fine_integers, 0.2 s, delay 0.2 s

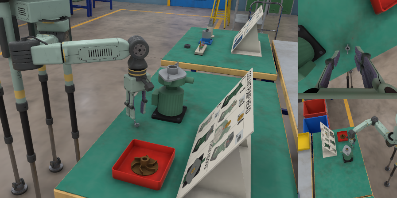R 713 -10 69, 0 0 -100, -26 -97 0, 43. Base. Camera 1318 -735 585, -54 71 -44, 79 62 3
71301,-980,6861,-31106,4116,30,4297,0,0,0

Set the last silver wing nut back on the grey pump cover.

71283,-977,5821,-31086,4225,-8,4294,6,-4,0
